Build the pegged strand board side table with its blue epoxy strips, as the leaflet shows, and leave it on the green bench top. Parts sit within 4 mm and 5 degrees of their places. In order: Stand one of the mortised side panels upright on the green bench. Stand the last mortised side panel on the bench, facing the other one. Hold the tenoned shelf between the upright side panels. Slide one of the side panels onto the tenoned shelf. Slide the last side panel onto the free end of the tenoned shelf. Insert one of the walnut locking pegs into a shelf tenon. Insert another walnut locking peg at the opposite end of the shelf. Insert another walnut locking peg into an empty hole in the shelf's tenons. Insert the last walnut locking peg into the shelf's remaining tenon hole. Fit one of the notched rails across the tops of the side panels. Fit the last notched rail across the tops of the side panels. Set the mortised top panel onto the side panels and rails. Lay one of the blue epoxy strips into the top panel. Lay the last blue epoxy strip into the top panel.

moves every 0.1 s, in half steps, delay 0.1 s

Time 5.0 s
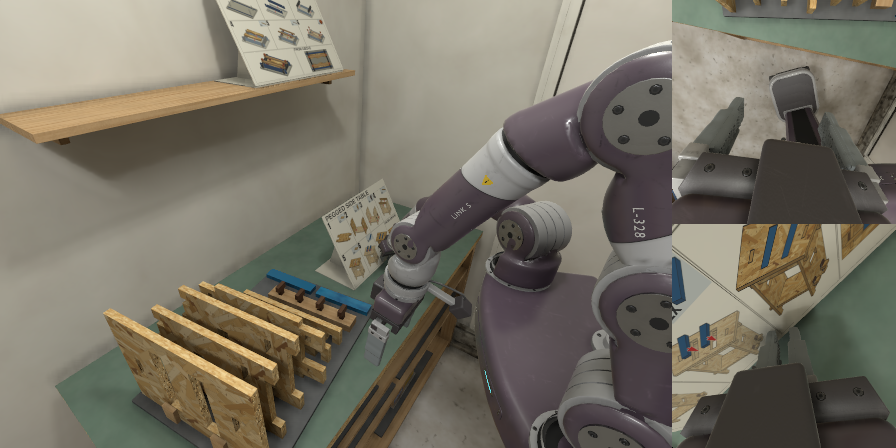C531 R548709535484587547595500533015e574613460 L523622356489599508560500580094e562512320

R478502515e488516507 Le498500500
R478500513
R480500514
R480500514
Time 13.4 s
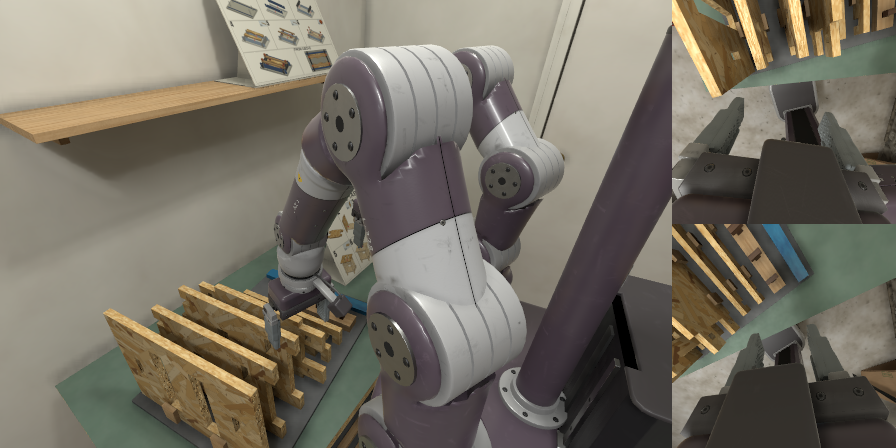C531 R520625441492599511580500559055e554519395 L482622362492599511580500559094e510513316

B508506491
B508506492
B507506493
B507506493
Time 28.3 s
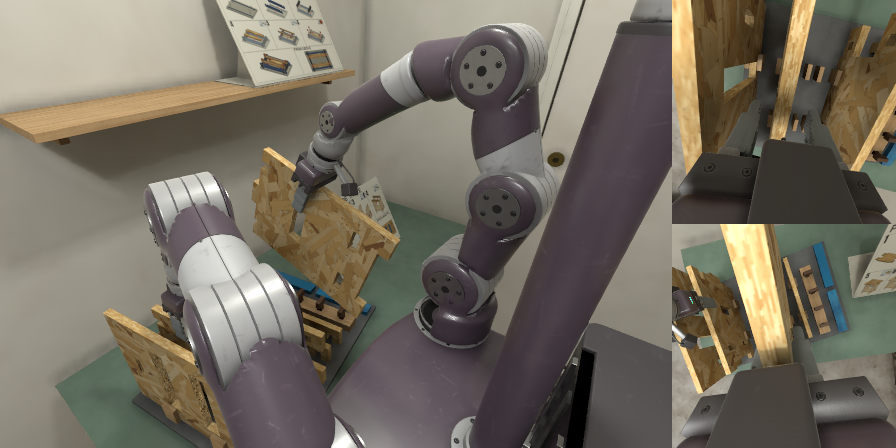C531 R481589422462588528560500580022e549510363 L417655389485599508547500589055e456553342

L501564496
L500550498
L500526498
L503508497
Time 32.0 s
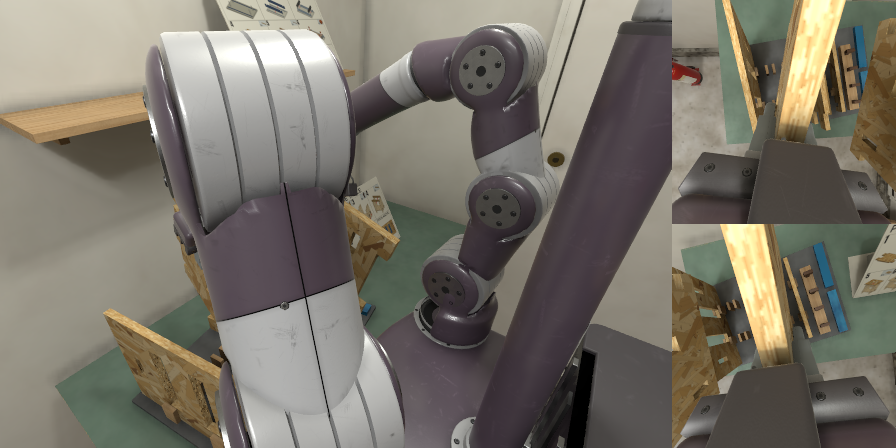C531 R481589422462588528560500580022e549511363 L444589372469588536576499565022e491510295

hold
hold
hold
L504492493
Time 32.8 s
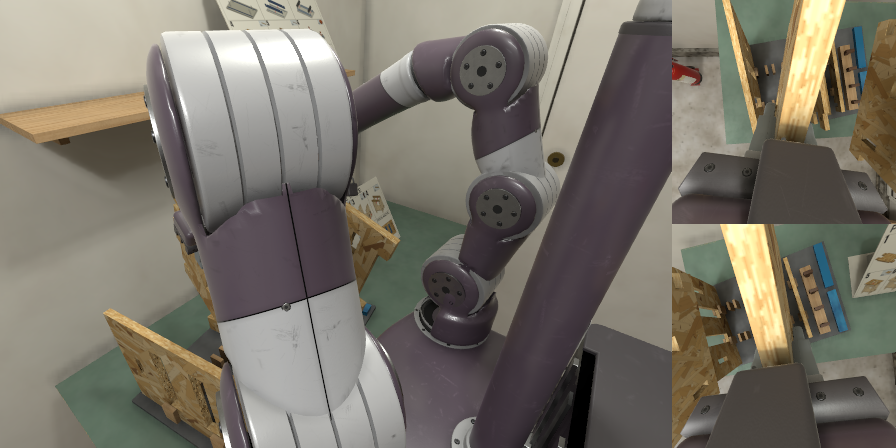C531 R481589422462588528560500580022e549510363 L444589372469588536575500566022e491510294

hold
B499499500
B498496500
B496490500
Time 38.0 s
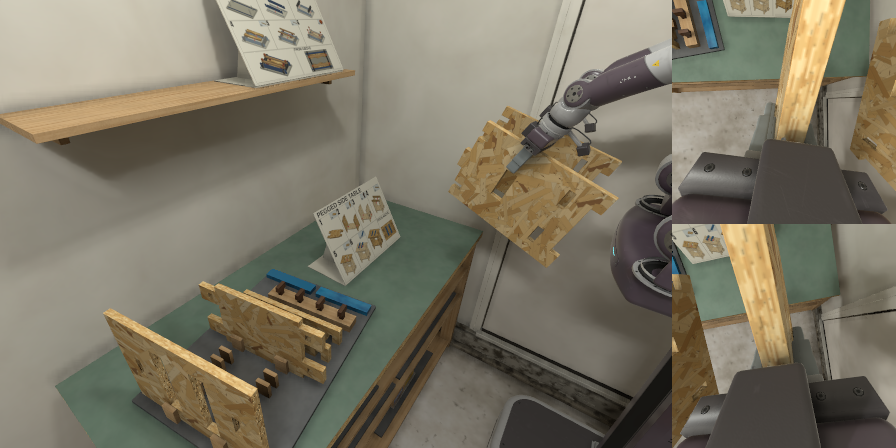C531 R657591528462588529562501579022e724511469 L619589475469588536575499566022e668510399

R432548554505506503500 L407524451500482502500e475508510
R429550555505506503500 L401524450500482502500e468508515
R434550554505506505500 L403524450501482502500e463510516
R438548551506504508500 L407520449501482502500e457510514
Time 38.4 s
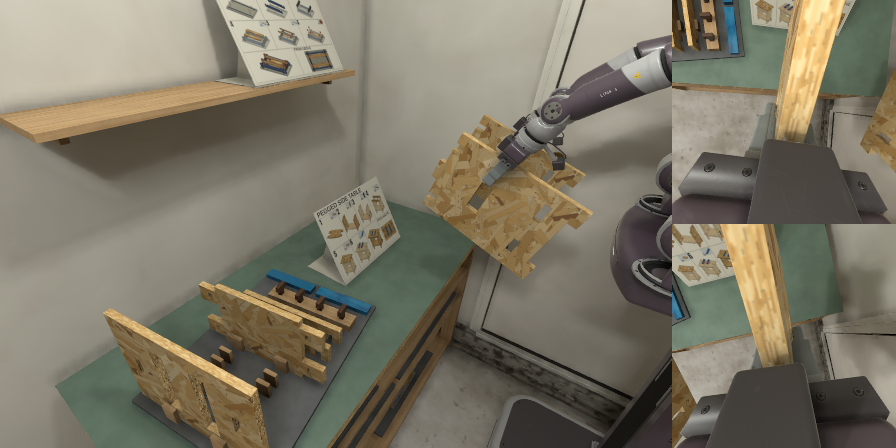C531 R643602540460585534565500576022e712514480 L600595466463587534567500574022e664511400

R440548552508502510500 L410520446501482502500e451514517
R438548551511500513500 L409520449501484502500e446516518
R438550553511500513500 L410526464503486505500e437522522
R438552553510500511500 L410532482504488507500
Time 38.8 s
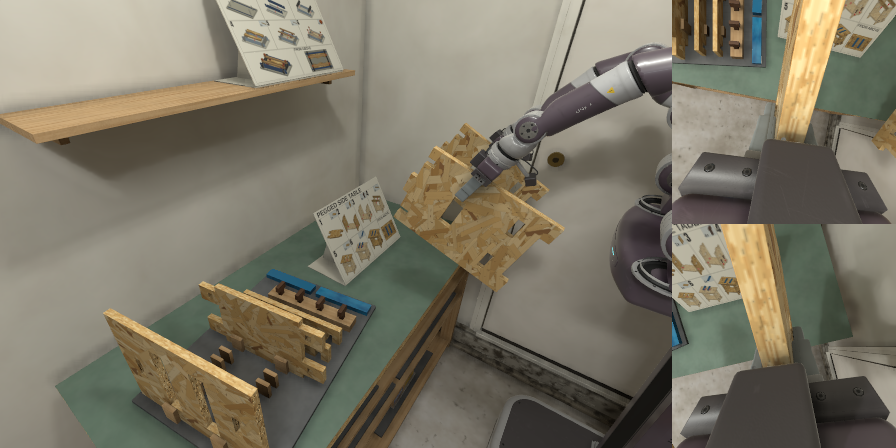C531 R627615553453578542566500575022e695527494 L577602456456585530557500582022e651515405

R435552556510500511500 L416544507508492510500
R437550555512500511500 L423548529508496510500
R440550553511500513500 L429552540508498510500
R440548553511502513500 L430554545507500512500
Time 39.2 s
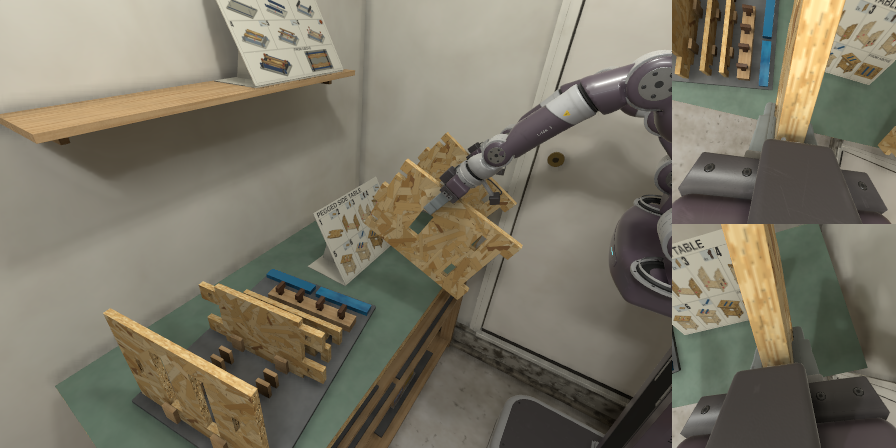C531 R612629566446570547566500575022e684543504 L559614461448579533554500584022e636524412

R438548553513502513500e472620524 L427554546509500514500e427562548
R443544548512500511500e495662503 L427554546509500514500e456532529
R469522526508500508500 L429554547509500513500
R494496507e500544498 L429554547509500514500e463550524
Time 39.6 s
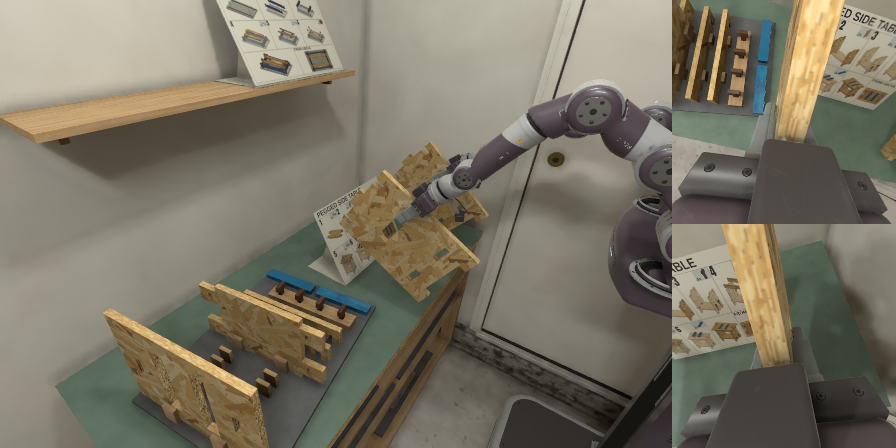C531 R600639576441563551566500575022e680567507 L542628471440571538553500584022e621539422

Re498516500 L431552547511500515500e446604534
L436548542511500515500e456608529
L463528526
L490502508
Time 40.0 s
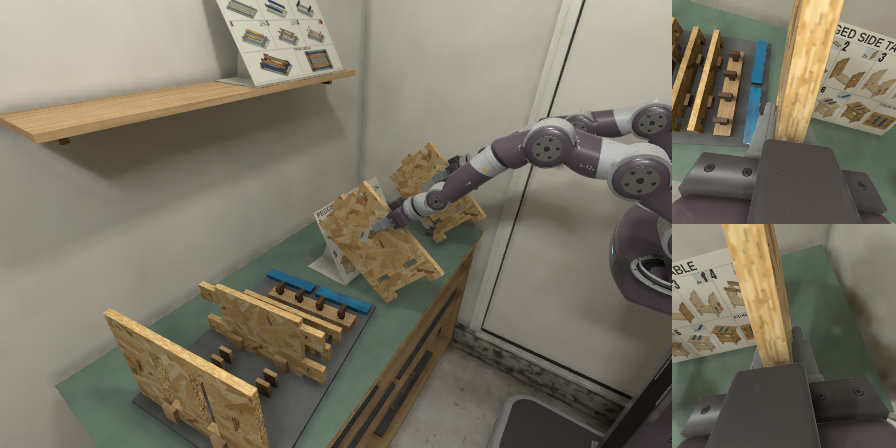C531 R600639576441562551566500575022e681568506 L528640480434562542553500585022e612557428

hold
hold
hold
L503492497501500502500
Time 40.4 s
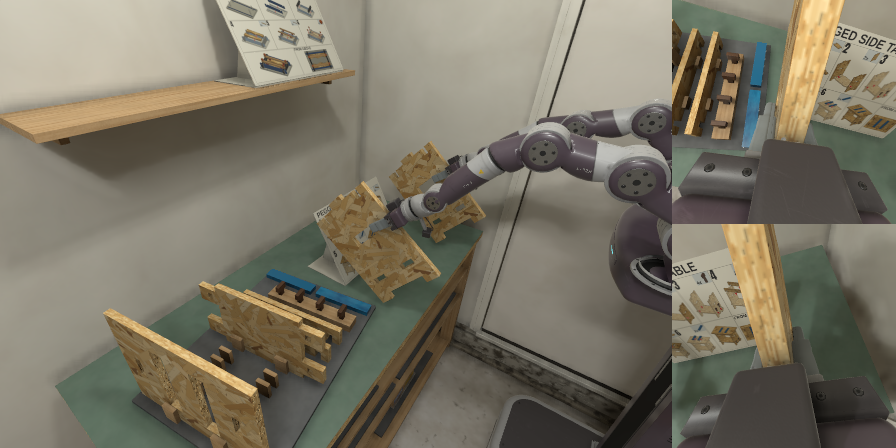C531 R601639576441562551566500575022e681568506 L529639480434563541553500585022e612557428

R502490499
R504488499
hold
hold
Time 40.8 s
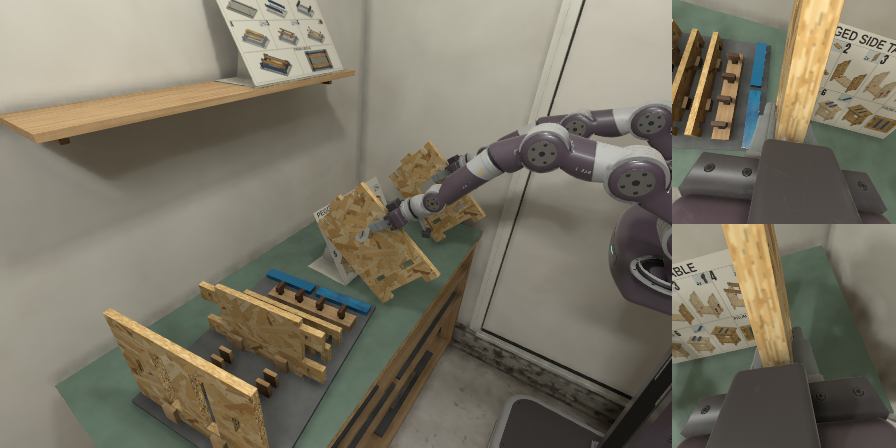C531 R600639577441562552566500575022e681568507 L528640480434563542553500585022e612557428

R505490495503500503500 L507490498503500503500
hold
R502502499 L507500498501502502500
R499518504 L507514496503502505500
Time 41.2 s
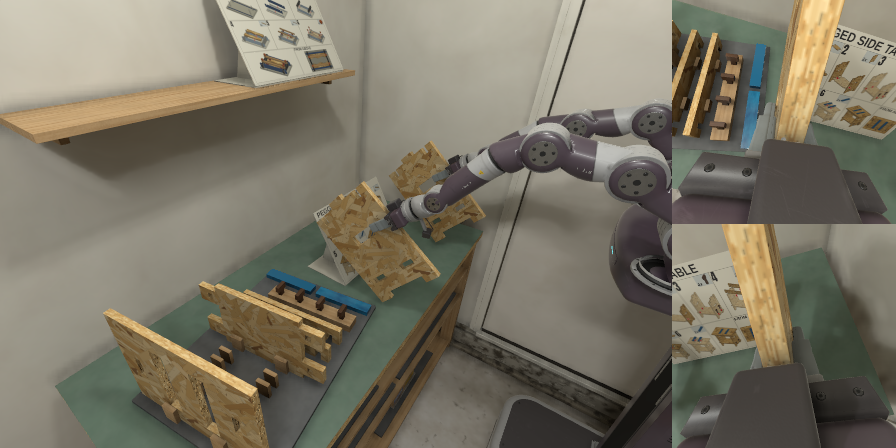C531 R600639577440561552566500575022e681568507 L529640480434562543554500584022e612557428

R507522498507502506500 L519518490506500510500
R525506481512502511500 L534506479507500512500
R541490467511500513500 L546492470509500514500
R547490460511498513500 L552492465511500515500
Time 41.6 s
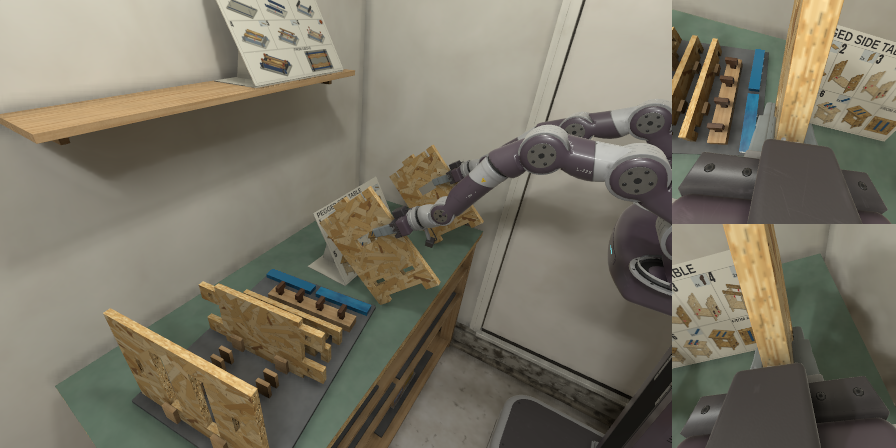C531 R603642574436552557566500575022e683569505 L534642477428551546554500584022e614557427

R544494463512500511500 L551496467509500514500
R541496465511500513500 L546500470509500513500
R539498464511500513500 L544502471509500514500
R541498465511500513500 L544504469509500514500
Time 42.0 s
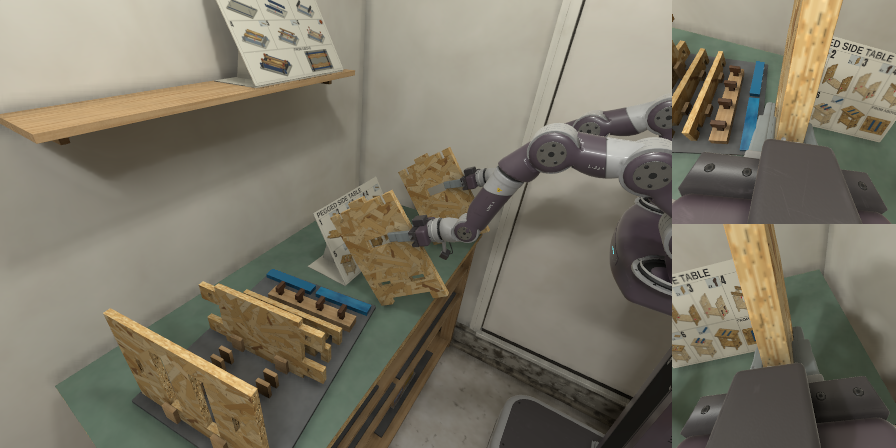C531 R611642568432541560566500575022e687568501 L543642472423539550554500584022e615557426

R541502465511500513500 L544508469509500513500
R541504465511498513500 L542512469509502513500
R539506466511498513500 L542514469509502514500
R538508468511498513500 L540518469509502514500
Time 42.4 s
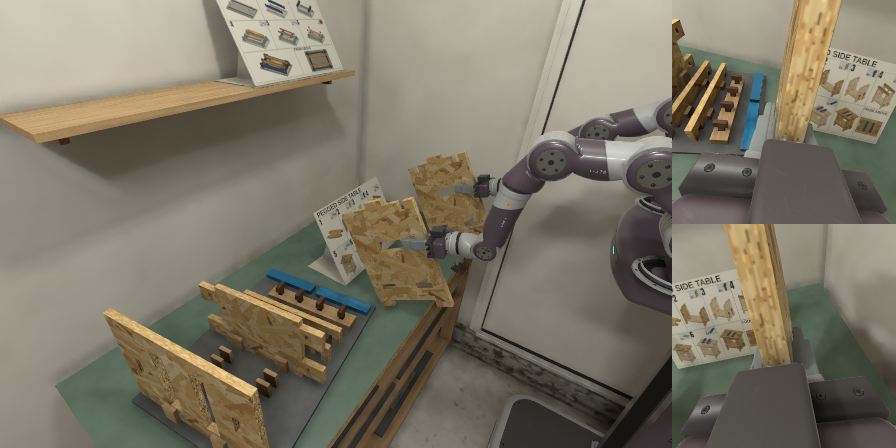C531 R621643560427526563565500576022e691570498 L554643465419523553555500584022e615563425

R538512468511498513500 L538520468509504513500
R538512468511498513500 L536524470509504513500
R538516470511498513500 L536526470509504513500
R540518472511496513500e488526524 L534530469509504513500
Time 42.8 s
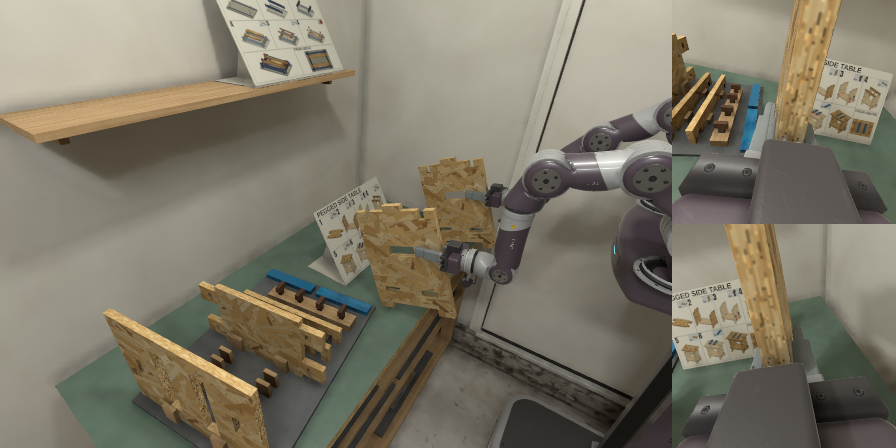C531 R628645554424513564564500576022e693574497 L561646459418509557557500582022e614570424

R537520474509496513500e482528531 L532532469509504513500
R535522475510498511500 L530534470507504512500
R537524476511496513500 L527532472508502510500
R539526476511496513500 L522530476508502510500
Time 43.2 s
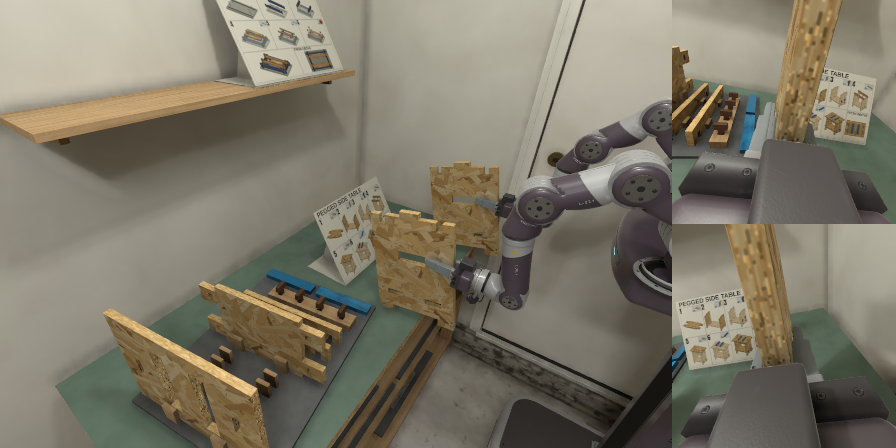C531 R637649547421497562562500579022e693585501 L570651452420492560560500580022e612588419

R528526484508498510500 L501524494504502507500
R514522493506500508500 L478514515
R494516507503500503500 L460508530
R474510523500500500500 L457506535499500498500
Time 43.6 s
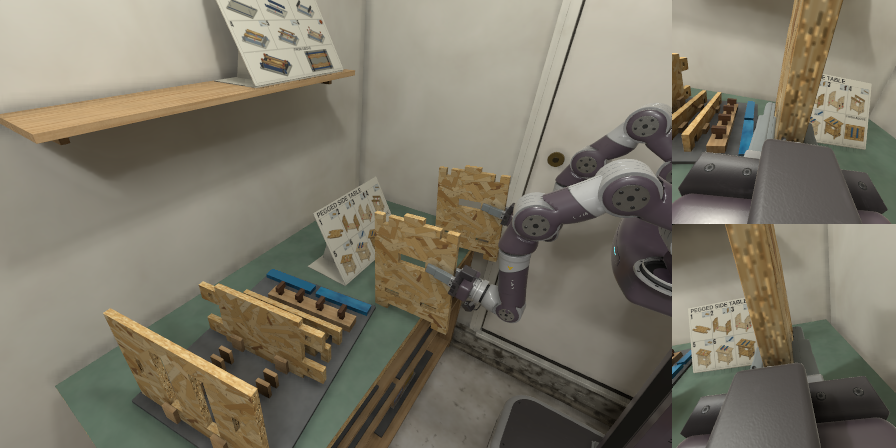C531 R641653546421486560561500579022e694595502 L566654453421486560560500580022e612594419

R460508531 L457506535
R455506532499500498500 L455504534
R458506531 L457504533499500498500
R460504531 L460504530
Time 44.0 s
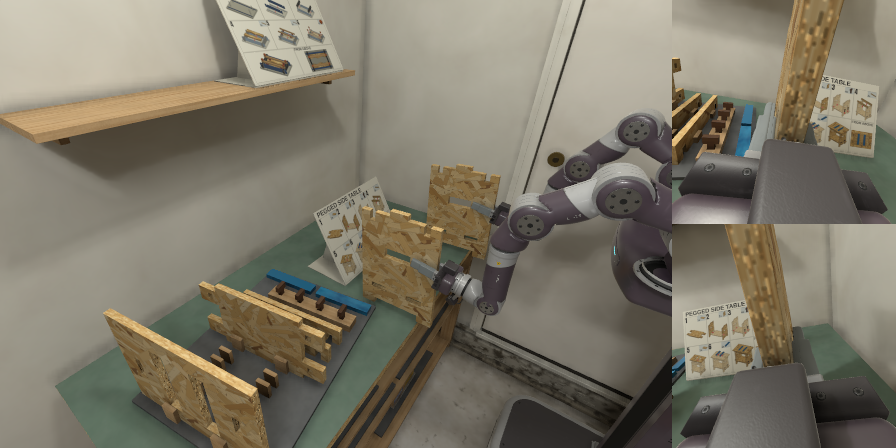C531 R631654553422484560561500579022e691598504 L557655461421485560560500580022e611596422

R462504530499500498500 L475506519500500500500
R465504527 L497510503503500503500
R478506515500500500500 L510512494
R498510501501500502500 L508504494500500498500
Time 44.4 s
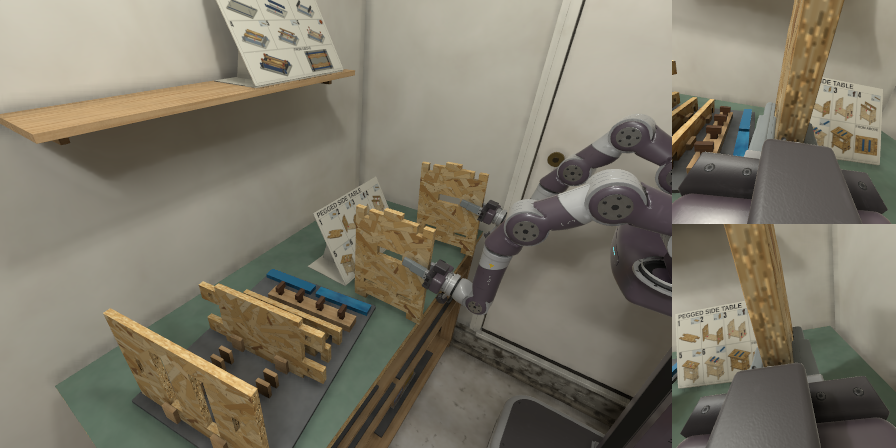C531 R624655558422483560561500579022e688602505 L554657463422481559560500580022e612601422

R510510492501500502500
hold
hold
hold
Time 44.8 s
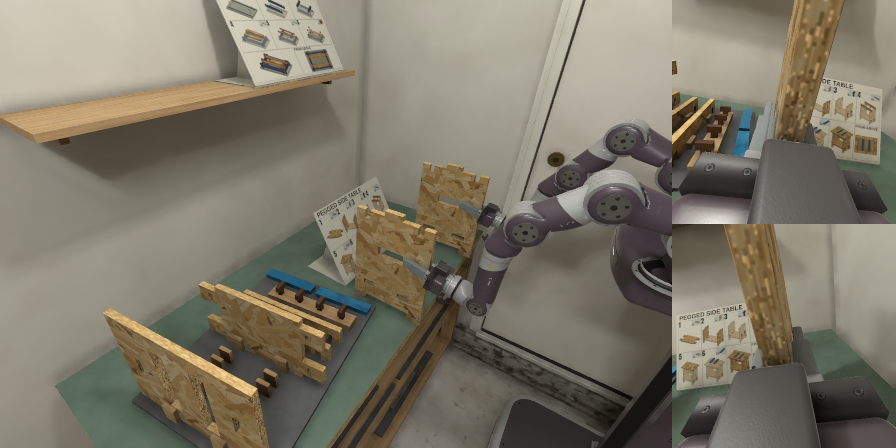C531 R625657557422480559561500579022e689605505 L554657463422481559560500580022e611601422

hold
R502502499497500495510 L502502499499500498510
R502502499497500497506 L502502499499500498506
R502500499499500498500
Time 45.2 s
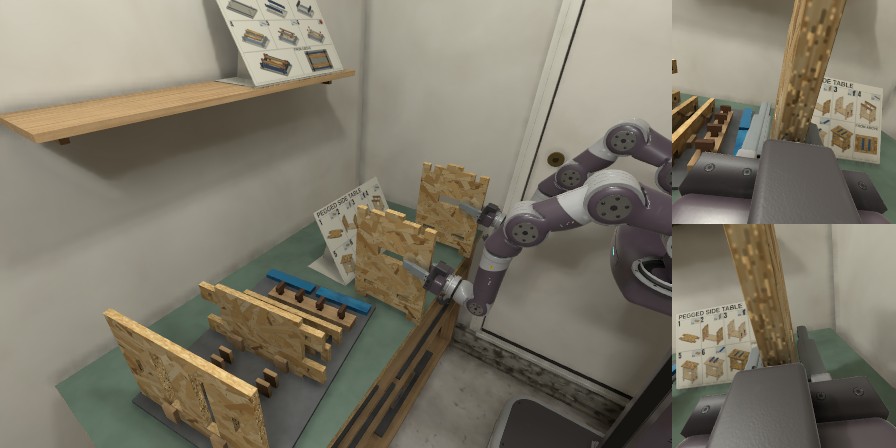C531 R625657557422481560561500579029e689605505 L554658463422482559560500580028e612601422

hold
hold
hold
hold
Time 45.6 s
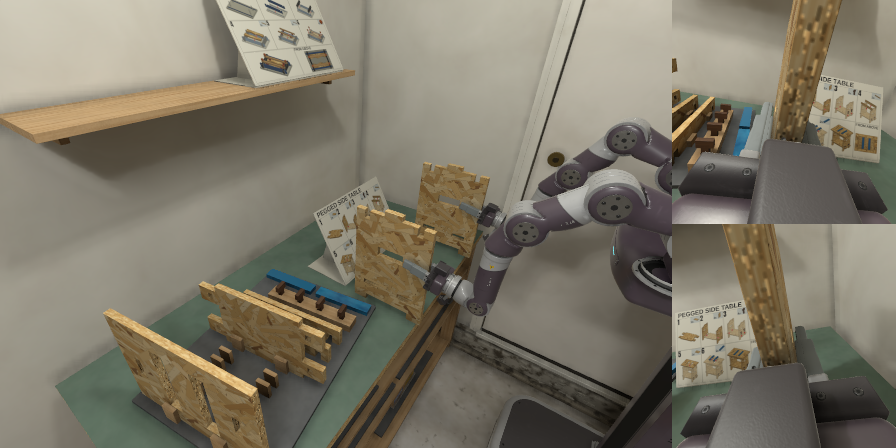C531 R625657557422482560561499579028e689604505 L554658463421483559560500580028e611601422

hold
R502500500 L502496500
hold
hold
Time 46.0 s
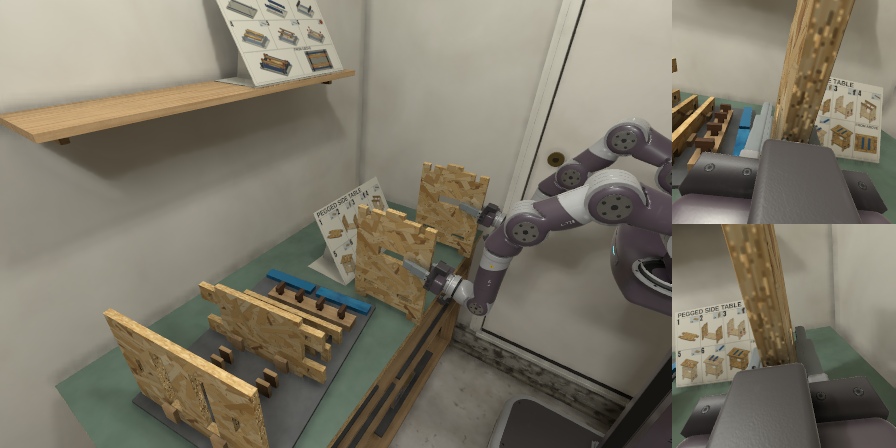C531 R625658557422482560561499579028e689605505 L554658463421483559560500580028e612600422

hold
hold
R523490481492500490527 L523492481492500490527
R548484464484500480500 L548486464484500480500
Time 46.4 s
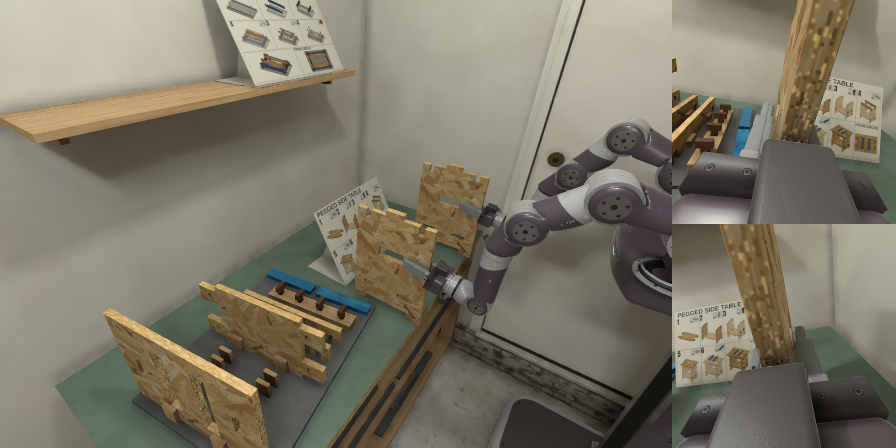C531 R627657556421486560561499579046e689601504 L556658462421486560560500580034e611598422

R560480457483500477500 L558480456483500477500
R560480455483500477500 L558480454483500477500
R556480454481500475500 L558480456483502477500
R553478449479498474500 L557478458483502477500
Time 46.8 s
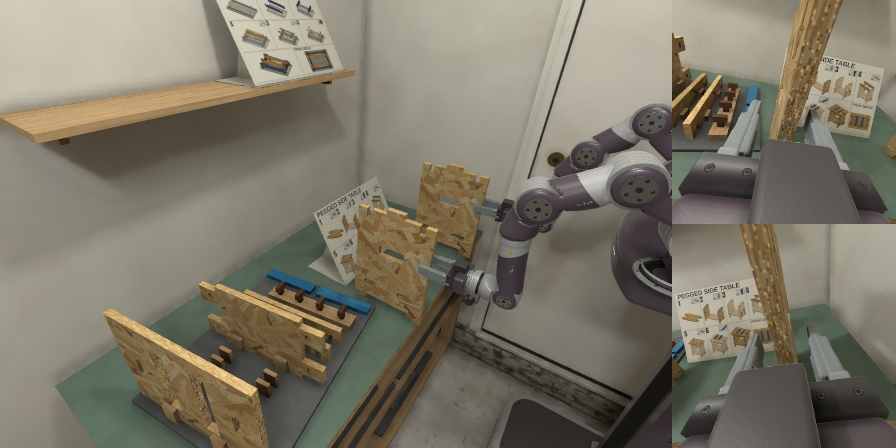C531 R638654548421505561561499579055e693587503 L567654454420505560560500580055e612585420

R552470436480498473500 L562466455481500477500
R553462426478500472500 L569454453481500477500
R554458420478500470500 L571446451483500477500
R553458418476500470500 L568442455483500477500
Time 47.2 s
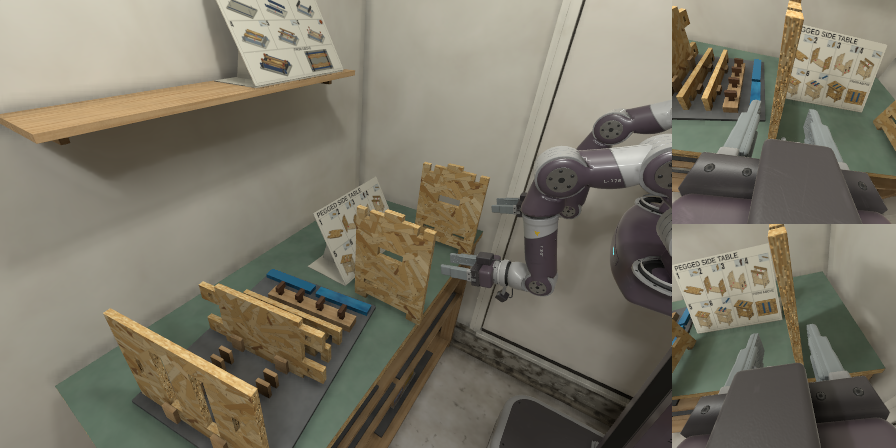C531 R650647532425533557560499580055e700559494 L582645443424529558560500580055e617560414

R551458418476500470500 L564436464484500480500
R549458423476500470500 L555428476487500485500
R543450442473500465500 L545420492492500490500
R534442461470500462500 L538410503496500493500
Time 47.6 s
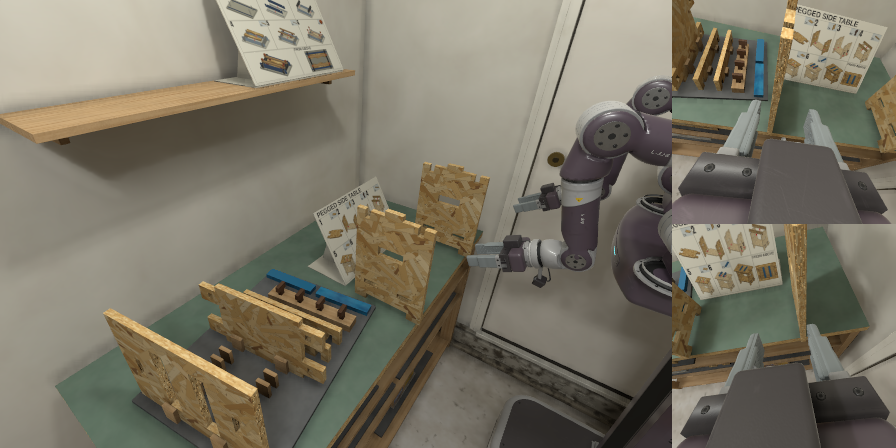C531 R660637517436559549561500580055e708536480 L594631438428543554560500580055e630537409

R529436474469500460500 L533404510
R526436479469500458500 L528404513499500498500e622408455
R520442484472500462500 L521418513
R516450485476498470500 L518432510
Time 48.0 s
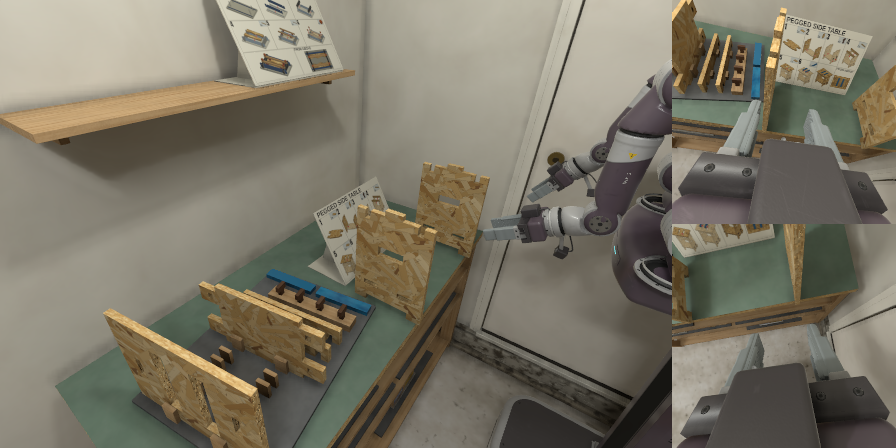C531 R666624512457584534561499580055e719517472 L599612440429546553560500580055e653518402

R512454486479498474500 L516440510499500498500
R515450489478500470500 L510456509
R522440487474502463500 L503480505e529492480
R519446488477502468500
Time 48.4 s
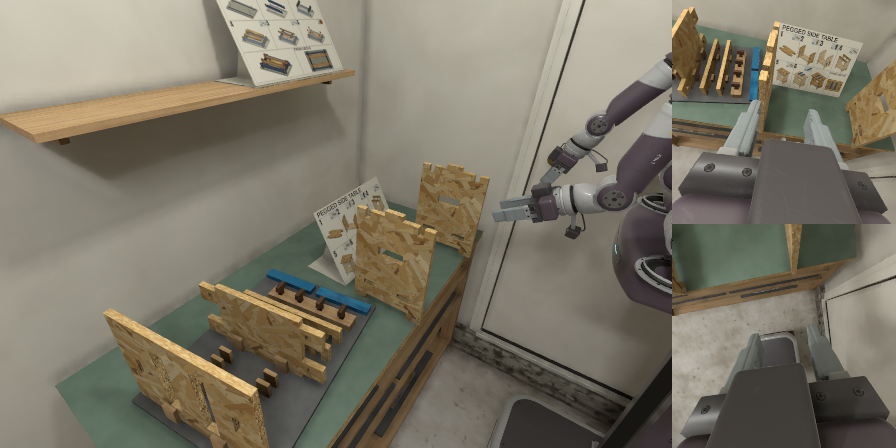C531 R670614509476595518560500580055e723511469 L602603442429547553560500580055e664512395

R510472494
R502494499495500495500
hold
hold
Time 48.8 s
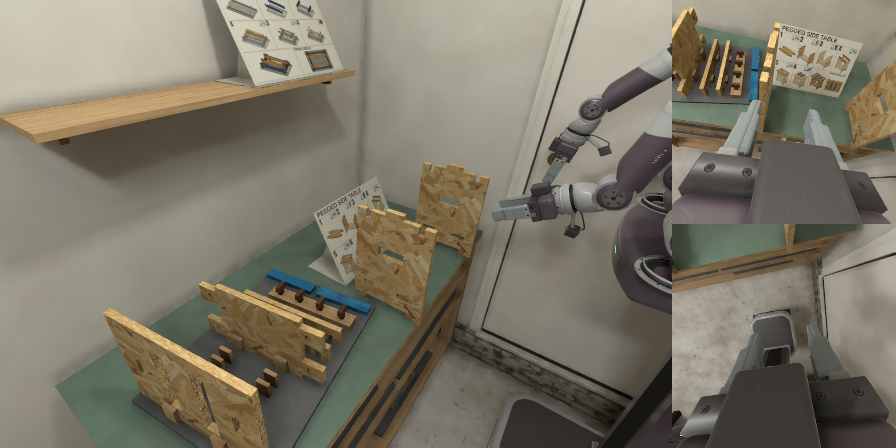C531 R671610508483598513560500580055e723510469 L601603442429547553560500580055e665512395

L502498499
hold
hold
hold
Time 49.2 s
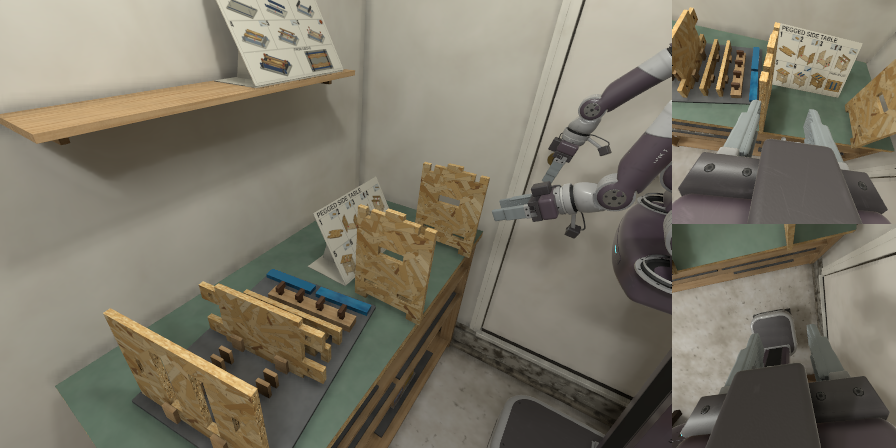C531 R671610508484598513560500580055e723510469 L602603442429547553560500580055e665512395

hold
B501503500
B504508500
R499498498 B507514500
B509519500
